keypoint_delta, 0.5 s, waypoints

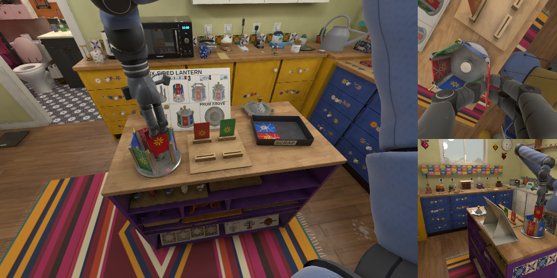R -175 335 404, 2 100 -4, 62 -5 -79, 0, tips 0 -10 175, 15 9 177, -15 9 177. Camera 554, 0 68 73, 100 0 0

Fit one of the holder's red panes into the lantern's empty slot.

R500573501500500498500500498t500527484i500478489m500478489
